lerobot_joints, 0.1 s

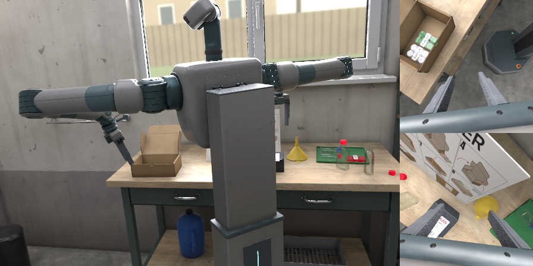R joints 72 91 -81 117 87 -81 31, 410 -550 201, 0 1 -100, -9 -100 -1, 109. L joints 93 64 -112 122 92 -55 -34, 484 264 161, 1 -34 -94, -100 -3 0, 60. Torso joints 878. Base. Camera -1075 592 690, 88 -40 -26, -43 -90 -8
{"right_j1.pos": 72.0, "right_j2.pos": 91.4, "right_j3.pos": -81.0, "right_j4.pos": 117.1, "right_j5.pos": 86.6, "right_j6.pos": -81.3, "right_j7.pos": 31.2, "right_grip.pos": 85, "left_j1.pos": 92.5, "left_j2.pos": 64.0, "left_j3.pos": -111.9, "left_j4.pos": 121.7, "left_j5.pos": 92.0, "left_j6.pos": -55.5, "left_j7.pos": -34.3, "left_grip.pos": 47, "t1.pos": 877.8, "forward.pos": 0.0, "left.pos": 0.0, "turn_left.pos": 0.0}

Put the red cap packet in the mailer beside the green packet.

{"right_j1.pos": 70.6, "right_j2.pos": 98.1, "right_j3.pos": -82.3, "right_j4.pos": 112.7, "right_j5.pos": 87.9, "right_j6.pos": -78.1, "right_j7.pos": 27.7, "right_grip.pos": 85, "left_j1.pos": 92.5, "left_j2.pos": 63.9, "left_j3.pos": -111.9, "left_j4.pos": 121.6, "left_j5.pos": 92.1, "left_j6.pos": -55.5, "left_j7.pos": -34.3, "left_grip.pos": 47, "t1.pos": 877.9, "forward.pos": 0.0, "left.pos": -0.1, "turn_left.pos": 0.0}
